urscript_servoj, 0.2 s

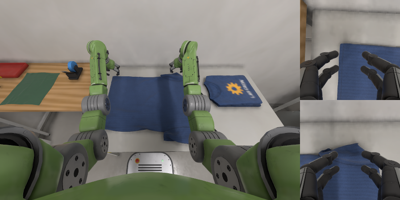R joints 1 27 45 39 148 105 -126, 732 -205 110, 41 1 -91, 3 -100 0, 50, tips 19 -33 146, 18 33 146, -18 33 146, -18 -33 147. L joints 9 28 44 41 40 -115 122, 704 281 108, 32 1 -95, 3 -100 0, 50, tips 19 33 146, 18 -33 146, -18 -33 147, -18 33 146. Torso joints 645. Base. Head 0 58. Camera 104 0 677, 53 0 -85, 0 -100 0
servoj([0.0174, 0.4764, 0.7836, 0.6833, 2.5762, 1.8379, -2.1945]) # right
rq_move(154) # right
set_thumb([0.019, -0.033, 0.146]) # right
set_index([0.018, 0.033, 0.146]) # right
set_middle([-0.018, 0.033, 0.146]) # right
set_ring([-0.018, -0.033, 0.147]) # right
servoj([0.1490, 0.4890, 0.7665, 0.7080, 0.7041, -2.0037, 2.1226]) # left
rq_move(155) # left
set_thumb([0.019, 0.033, 0.146]) # left
set_index([0.018, -0.033, 0.146]) # left
set_middle([-0.018, -0.033, 0.147]) # left
set_ring([-0.018, 0.033, 0.146]) # left
set_torso([0.645])
set_base([0.000, 0.000, 0.0000])
set_head([-0.0003, 1.0131])

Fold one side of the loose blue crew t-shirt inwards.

servoj([0.0349, 0.5485, 0.7041, 0.6387, 2.6155, 1.7683, -2.1793]) # right
rq_move(183) # right
set_thumb([0.019, -0.028, 0.146]) # right
set_index([0.018, 0.026, 0.145]) # right
set_middle([-0.018, 0.026, 0.145]) # right
set_ring([-0.018, -0.025, 0.146]) # right
servoj([0.1498, 0.5683, 0.6783, 0.6605, 0.6626, -1.9238, 2.0780]) # left
rq_move(185) # left
set_thumb([0.019, 0.028, 0.146]) # left
set_index([0.018, -0.027, 0.145]) # left
set_middle([-0.018, -0.027, 0.146]) # left
set_ring([-0.018, 0.027, 0.145]) # left
set_base([0.000, 0.000, -0.0001])
set_head([-0.0015, 1.0126])
